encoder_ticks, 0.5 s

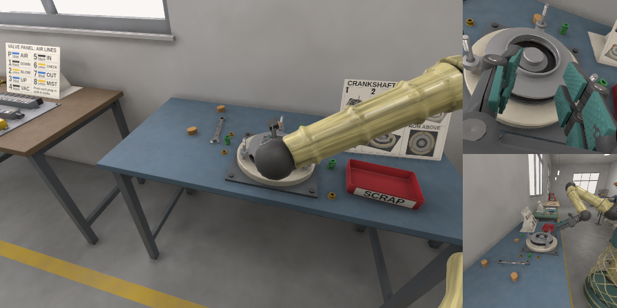R joints 138 51 36 142 -140 -90 -57, 639 -320 192, 76 -46 -46, -51 -86 0, 49. Torso joints 567. Base. Camera 133 -23 608, 75 -22 -62, -28 -96 0
3615,2630,2461,3667,453,1029,1401,49,567,0,0,2048

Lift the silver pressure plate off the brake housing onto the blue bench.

3477,2579,2419,3642,314,996,1509,49,566,0,0,2048
